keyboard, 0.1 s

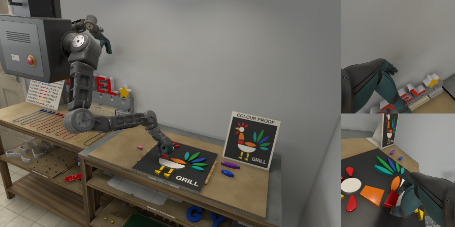R 16 678 1046, 0 100 -1, 91 -1 -41, 22, tips 15 20 124, 14 69 125, 7 45 63, -10 42 56. L -437 256 1619, 0 100 0, -41 0 -91, 96, tips 15 12 123, 21 -106 124, 4 -106 125, -13 -107 122. Base. Camera 737, 3 38 92, 100 -7 0

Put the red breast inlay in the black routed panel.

R> a1 f1 w1 x15
